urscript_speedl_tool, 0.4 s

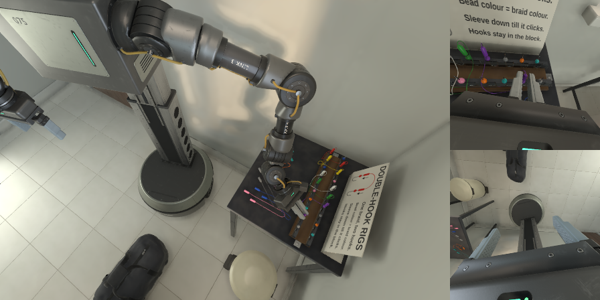R -532 500 355, 0 100 0, -97 0 25, 110. L 269 837 197, 58 60 -55, -69 0 -72, 12. Base. Camera 1689, -2 87 49, 100 3 0

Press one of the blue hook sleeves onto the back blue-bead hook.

speedl(in_tool([0.000, 0.000, 0.000, 0.00, 0.00, 0.00]), a=5) # right
rq_move(0) # right
speedl(in_tool([-0.001, -0.001, -0.012, 0.01, -0.07, 0.00]), a=5) # left
rq_move(213) # left
set_base([0.000, 0.000, 0.000])
